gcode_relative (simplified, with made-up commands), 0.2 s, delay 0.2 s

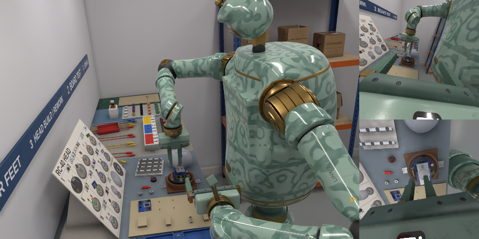R 314 -166 106, 0 -1 -100, -100 -7 0, 24. L 243 143 208, 2 -100 -1, -100 -2 0, 110. Base. Camera 380 923 718, -8 -92 -37, -99 11 -7

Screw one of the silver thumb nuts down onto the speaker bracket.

T1 G91 G1 X37.6 Y13.1 Z-28.7 A0.1 B-0.2 C6.3 S24.1
